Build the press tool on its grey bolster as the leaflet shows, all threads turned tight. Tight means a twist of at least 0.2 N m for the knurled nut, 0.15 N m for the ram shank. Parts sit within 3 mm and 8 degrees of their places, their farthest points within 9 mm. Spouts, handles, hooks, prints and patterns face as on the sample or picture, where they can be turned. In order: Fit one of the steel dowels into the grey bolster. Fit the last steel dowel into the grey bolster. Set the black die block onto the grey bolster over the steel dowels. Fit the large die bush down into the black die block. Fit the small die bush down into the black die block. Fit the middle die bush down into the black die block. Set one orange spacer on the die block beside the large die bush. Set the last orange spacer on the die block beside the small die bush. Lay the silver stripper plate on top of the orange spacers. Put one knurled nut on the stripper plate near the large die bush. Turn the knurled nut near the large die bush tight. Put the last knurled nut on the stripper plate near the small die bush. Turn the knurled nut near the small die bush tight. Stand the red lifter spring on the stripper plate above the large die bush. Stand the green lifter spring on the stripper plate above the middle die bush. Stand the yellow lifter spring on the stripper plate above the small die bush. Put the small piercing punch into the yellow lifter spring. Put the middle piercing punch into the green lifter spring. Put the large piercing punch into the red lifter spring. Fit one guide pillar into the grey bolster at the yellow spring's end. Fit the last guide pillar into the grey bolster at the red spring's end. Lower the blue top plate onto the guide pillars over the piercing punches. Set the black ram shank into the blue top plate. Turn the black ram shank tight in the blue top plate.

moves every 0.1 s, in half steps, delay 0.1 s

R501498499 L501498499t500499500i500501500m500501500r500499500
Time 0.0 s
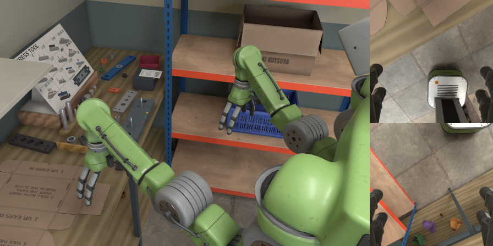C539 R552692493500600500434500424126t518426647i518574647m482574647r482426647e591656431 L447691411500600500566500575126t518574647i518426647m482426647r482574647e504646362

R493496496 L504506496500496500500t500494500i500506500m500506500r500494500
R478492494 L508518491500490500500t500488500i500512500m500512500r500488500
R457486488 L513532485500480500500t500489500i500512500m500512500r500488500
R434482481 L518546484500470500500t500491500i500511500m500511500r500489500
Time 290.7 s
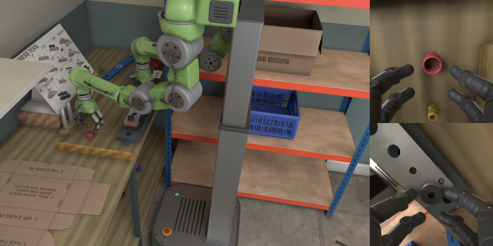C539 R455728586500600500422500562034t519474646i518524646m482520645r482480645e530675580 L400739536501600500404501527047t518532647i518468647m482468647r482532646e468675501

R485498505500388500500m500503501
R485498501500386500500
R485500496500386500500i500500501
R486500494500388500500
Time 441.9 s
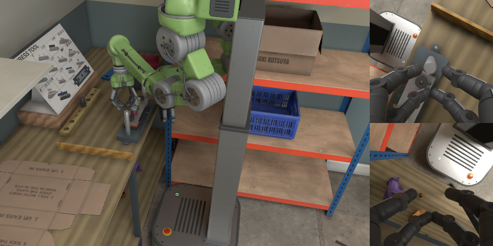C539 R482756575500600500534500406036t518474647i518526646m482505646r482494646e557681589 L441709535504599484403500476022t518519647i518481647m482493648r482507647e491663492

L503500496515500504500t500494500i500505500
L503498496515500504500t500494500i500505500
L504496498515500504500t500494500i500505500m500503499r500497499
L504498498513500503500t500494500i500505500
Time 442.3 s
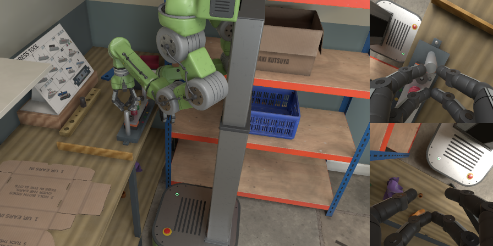C539 R483756575500600500534500406036t518474647i518526646m482505646r482494646e557681589 L441709535502600494403500476011t518513647i518486647m482493647r482507647e494666489

L503500496508500503500t500494500i500505500
L502500499505500502500t500494500i500505500
L500504500i500505500e506500495
L500508500t500499500i500501500e505498496
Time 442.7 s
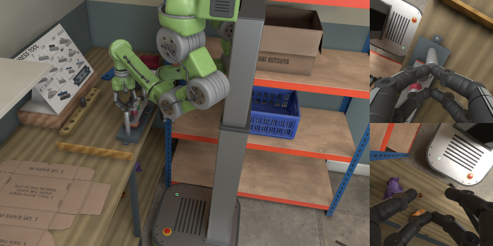C539 R483756575500600500534500406036t518474647i518526646m482505646r482494646e557681589 L442709535500600500403500476000t518506647i518491647m482493647r482506647e496669486

Lt500491495i500513494m500515493r500485493e503500496
L501506497500500500500t500480488i500528483m500531482r500470482
Lt500469477i500543465m500545463r500456463
Lt500468477i500544464m500546461r500455461
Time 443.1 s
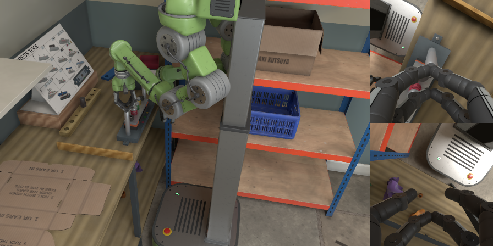C539 R483756575500600500534500406036t518474647i518526646m482505646r482494646e557680589 L442710535500600500403500476000t518503645i518493645m482495647r482505646e497669486

Li500543465
Lt500470478
L500504500m500544462
L499510498
L500518496
L502524495501500497500
L500528496
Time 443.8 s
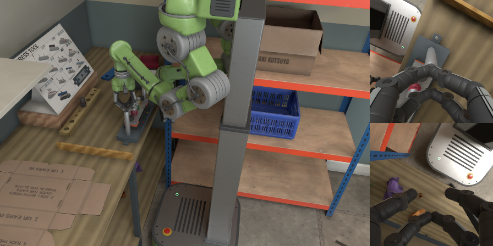C539 R483756575500600500534500406036t518474647i518526646m482505646r482494646e557680589 L441710535500600500403499476000t518502645i518493645m482496646r482504646e497669486

L500526496i500543466
hold
hold
L502526495
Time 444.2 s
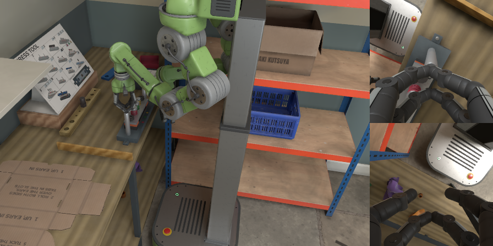C539 R483756575500600500534500406036t518474647i518526646m482505646r482494646e557680589 L441711535500600500403500476000t518502645i518493645m482496646r482504646e496670486

L502532495
L500534496
L500532496
L502530495501500497500
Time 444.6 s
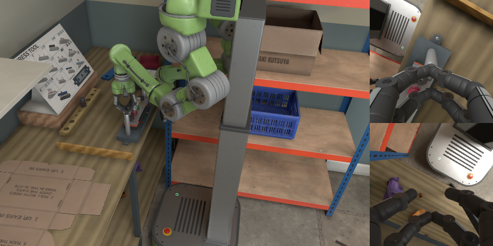C539 R483756575500600500534500406036t518474647i518526646m482505646r482494646e557680589 L441713535500600500403500476000t518502645i518493645m482496646r482504646e496671486

hold
hold
L503520496
L503510496502500499500
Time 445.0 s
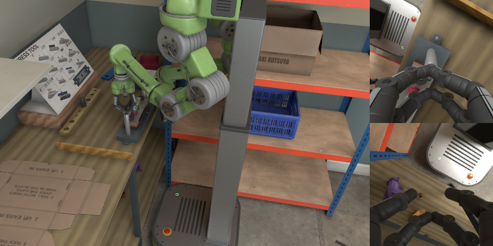C539 R483756575500600500534500406036t518474647i518526646m482505646r482494646e557680589 L441713535500600500403500476000t518502644i518493645m482496646r482504646e496671486

L501496497
L502482499501500502500
L500472500
L503474501
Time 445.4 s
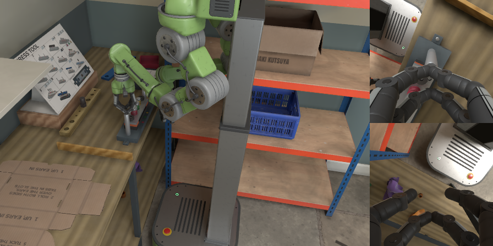C539 R482756575500600500534500406036t518474647i518526646m482505646r482494646e557681589 L441711535500600500403500476000t518502645i518493645m482496646r482504646e497670486

L502484499
hold
hold
hold
